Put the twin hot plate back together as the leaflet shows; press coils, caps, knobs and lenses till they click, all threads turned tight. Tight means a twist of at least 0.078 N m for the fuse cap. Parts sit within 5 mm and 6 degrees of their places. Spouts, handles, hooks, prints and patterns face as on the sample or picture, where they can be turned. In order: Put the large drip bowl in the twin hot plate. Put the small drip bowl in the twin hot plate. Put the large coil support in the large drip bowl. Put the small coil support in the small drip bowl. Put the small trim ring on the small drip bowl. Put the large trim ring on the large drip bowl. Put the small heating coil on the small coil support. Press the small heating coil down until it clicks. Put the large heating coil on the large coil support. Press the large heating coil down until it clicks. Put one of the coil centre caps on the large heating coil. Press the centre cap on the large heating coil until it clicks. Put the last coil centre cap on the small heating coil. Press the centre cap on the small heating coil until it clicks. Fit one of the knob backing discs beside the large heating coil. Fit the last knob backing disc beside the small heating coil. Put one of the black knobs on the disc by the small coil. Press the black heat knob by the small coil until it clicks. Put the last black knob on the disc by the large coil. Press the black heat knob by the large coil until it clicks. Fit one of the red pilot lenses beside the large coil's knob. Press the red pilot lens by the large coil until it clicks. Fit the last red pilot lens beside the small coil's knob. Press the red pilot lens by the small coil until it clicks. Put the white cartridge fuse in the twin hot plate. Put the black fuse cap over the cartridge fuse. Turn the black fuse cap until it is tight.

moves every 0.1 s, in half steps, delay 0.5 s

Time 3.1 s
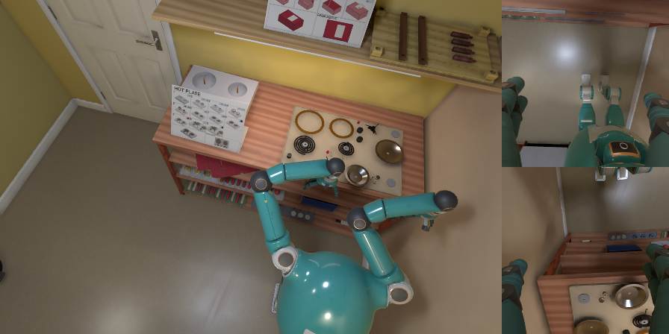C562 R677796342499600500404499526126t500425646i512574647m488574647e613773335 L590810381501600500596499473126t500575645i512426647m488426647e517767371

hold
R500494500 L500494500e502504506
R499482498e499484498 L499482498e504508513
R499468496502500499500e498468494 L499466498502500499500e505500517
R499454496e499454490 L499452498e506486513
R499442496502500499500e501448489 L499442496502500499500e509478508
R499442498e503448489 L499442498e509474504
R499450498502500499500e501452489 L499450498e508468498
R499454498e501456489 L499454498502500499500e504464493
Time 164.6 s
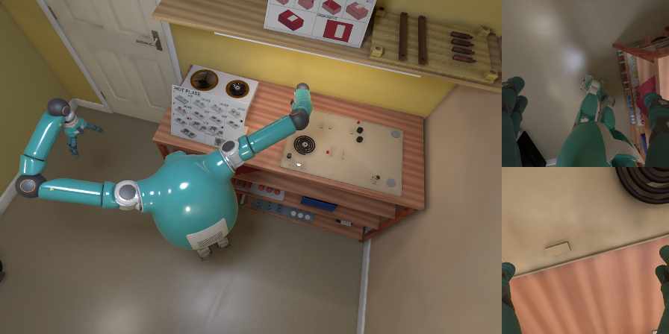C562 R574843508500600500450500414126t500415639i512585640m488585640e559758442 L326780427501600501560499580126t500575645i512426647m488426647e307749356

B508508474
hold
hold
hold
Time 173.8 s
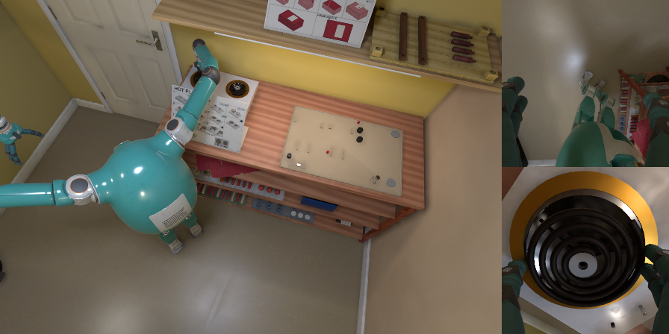C562 R433840583499600499551500414126t500424645i512570646m488569646e458769513 L265780414500600501538499593126t500575645i512426647m488426647e262749344

R501510498
R498512499
R500510500
R500508500
R500510500
R500500500
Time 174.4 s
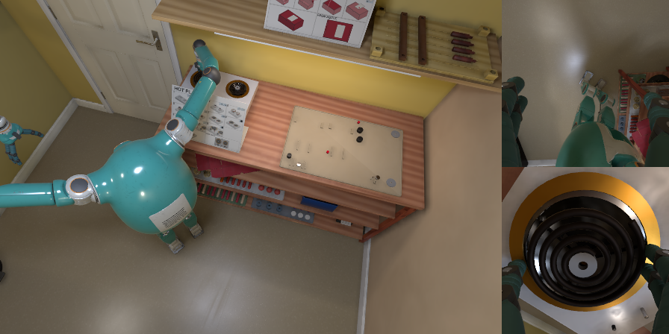C562 R434841583498600500551501414126t500424645i512570646m488569646e458769513 L265780414500600501538499593126t500575645i512426647m488426647e262749344

hold
hold
hold
hold
hold
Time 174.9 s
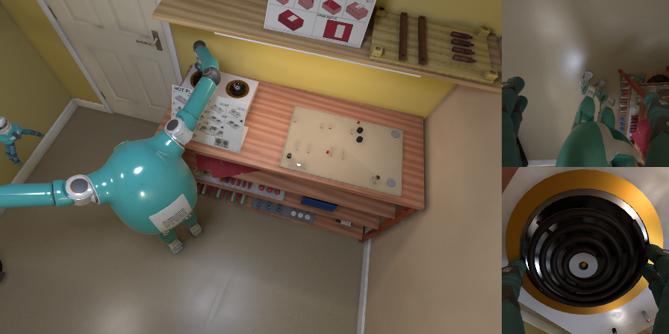C562 R434842583498600500550501414126t500424645i512571646m488570646e458769513 L265780414500600501538499593126t500575645i512426647m488426647e262749344

Rt500509503i500491502m500492502
R500500500t500502501i500498501m500498501
Rt500499500i500501500m500501500
R499498502t500498499i500503500m500503500
Rt500497498i500503500m500504500
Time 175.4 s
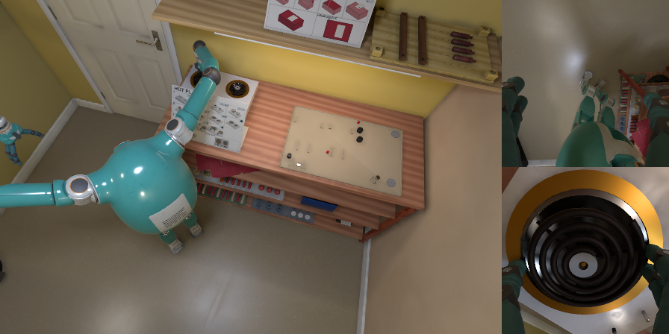C562 R434842583498600500551501414126t500423645i512571646m488570646e458769513 L265780414500600501538499593126t500575645i512426647m488426647e262749344

Rt500495497i500506499m500507499
Rt500496498i500506498m500507498
Rt500499500i500504499m500504499
R501498498t500501501i500501499m500501499
R501484498t500502501
R501470498
R500476500
